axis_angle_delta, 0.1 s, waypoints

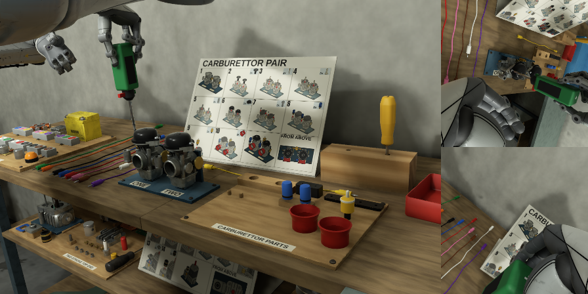R 623 171 1125, 0 0 -100, 100 6 0, 35, tips 14 22 134, 25 73 136, 6 73 135, -11 47 60. L 577 361 1158, -58 -80 18, -27 39 88, 22, tips 15 -31 134, 25 -69 136, 6 -70 135, -11 -70 131. Base. Camera -33 -636 1204, 74 60 -30, 61 -79 -8

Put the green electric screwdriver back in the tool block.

right position: 0.0 -0.1 1.4; rotation: 0.07 -0.03 -1.00 1.0; gripper: 2.1; thumb: 0.4 4.8 -2.0; index: -0.2 -2.5 -0.9; middle: -0.1 -2.4 -1.0; ring: 0.0 0.0 0.0
left position: -0.1 0.0 0.1; rotation: 0.58 -0.65 -0.50 0.7; gripper: 2.2; thumb: 0.0 0.0 0.1; index: 0.0 0.0 0.0; ring: 0.0 -0.1 0.0
base: 0.0 -0.1 0.1
